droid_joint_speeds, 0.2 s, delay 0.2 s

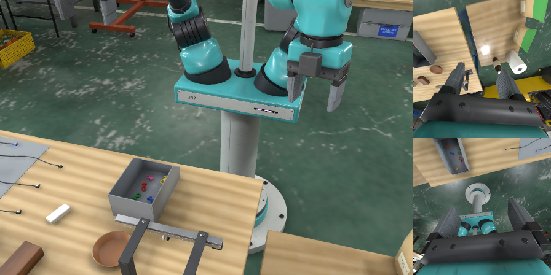R joints -21 26 71 -19 90 22, 621 -209 417, 0 0 -100, 0 -100 0, 94. L joints -12 27 81 -26 73 1, 663 277 329, 11 7 -99, 30 95 10, 65. Camera 1268 272 693, -74 -25 -62, -32 95 -1

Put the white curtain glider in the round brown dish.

[0.00, 0.00, 0.00, 0.00, 0.00, 0.00, 0.00, -0.14, 0.25, 0.29, -0.88, -0.60, -0.61, 0.88]
